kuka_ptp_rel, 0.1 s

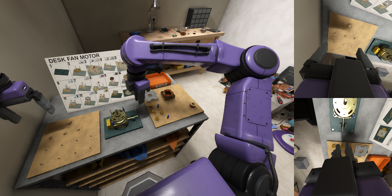R joints 133 39 73 108 -19 -112 -1, 421 -121 150, 0 -1 -100, 98 21 -1, 18. L joints 170 13 6 97 12 -89 34, 478 269 178, 0 0 -100, 0 -100 0, 94. Torso joints 610. Base. Head -23 46. Camera 124 -31 477, 64 -27 -72, -39 -92 0

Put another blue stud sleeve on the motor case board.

R: PTP_REL {A1 -2.81, A2 -3.31, A3 1.98, A4 -3.09, A5 -1.78, A6 -0.52, A7 -5.82}
